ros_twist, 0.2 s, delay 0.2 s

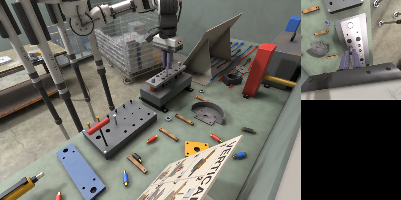R 705 -14 1020, 0 0 -100, -97 25 0, 11. Base. Camera 966 -596 1343, -41 67 -62, 87 48 -5

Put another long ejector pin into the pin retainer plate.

twist: {linear: {x: 0.000, y: 0.000, z: -0.070}, angular: {x: 0.00, y: 0.00, z: 0.00}}
gripper: {position: 0.008}
cmd_vel: {linear: {x: 0.000, y: 0.000}, angular: {z: 0.00}}
